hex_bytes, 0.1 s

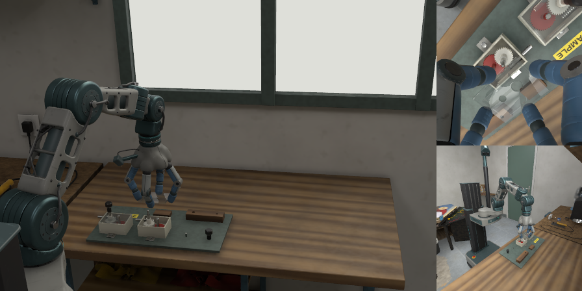R -203 739 1437, 0 100 1, 20 -1 98, 56, tips 0 -36 157, 47 0 158, 0 39 158, -46 0 158. Camera 853, -1 38 92, 100 3 0

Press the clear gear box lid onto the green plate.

7FF7C5847800800800BF3800800800800800800800800800800800800
